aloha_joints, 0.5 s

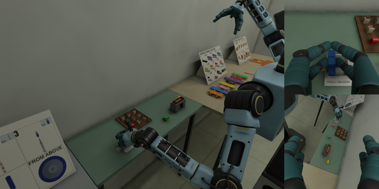R joints 120 50 -71 73 145 -103 17, 416 -174 563, -8 76 -64, 81 43 41, 112, tips 19 -66 131, 19 66 131, -19 66 131, -19 -66 131. L joints -25 27 34 113 47 -47 77, 458 496 69, 82 10 -56, 12 -99 0, 0, tips 19 6 130, 19 -7 130, -19 -13 131, -19 15 131. Torso joints 751. Base. Camera -94 798 688, 68 -53 -51, -60 -80 2
[-0.441, 0.466, 0.590, 1.980, 0.822, -0.820, 1.341, 0.00, 0.019, 0.006, 0.130, 0.019, -0.007, 0.130, -0.019, -0.013, 0.131, -0.019, 0.015, 0.131, 2.092, 0.868, -1.231, 1.279, 2.536, -1.797, 0.298, 1.00, 0.019, -0.066, 0.131, 0.019, 0.066, 0.131, -0.019, 0.066, 0.131, -0.019, -0.066, 0.131, 0.751, 0.000, 0.000, 0.000]

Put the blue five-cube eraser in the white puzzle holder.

[-0.450, 0.463, 0.569, 1.949, 0.826, -0.775, 1.324, 0.00, 0.019, 0.005, 0.130, 0.019, -0.003, 0.129, -0.019, -0.007, 0.129, -0.019, 0.009, 0.129, 2.092, 0.868, -1.231, 1.278, 2.536, -1.797, 0.298, 1.00, 0.019, -0.066, 0.131, 0.019, 0.066, 0.131, -0.019, 0.066, 0.131, -0.019, -0.066, 0.131, 0.751, 0.000, 0.000, -0.001]
